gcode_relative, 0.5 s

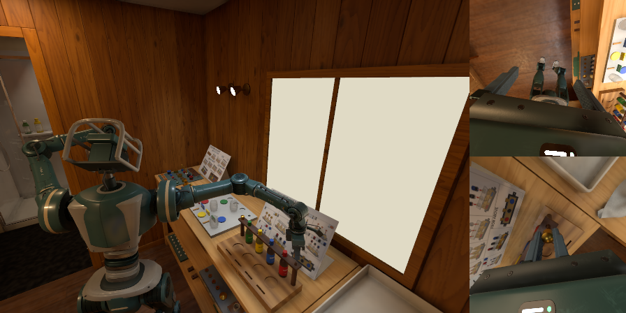R -157 -732 210, -2 -7 -100, -94 34 -1, 21. L 400 116 435, 0 0 -100, 0 -100 0, 110. Base. Camera -795 -366 893, 93 -15 -34, -16 -99 0

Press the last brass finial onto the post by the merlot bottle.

T1 G91 G1 X-1.1 Y-0.6 Z-4.2 A0.1 B0.2 C0.1 S0.0
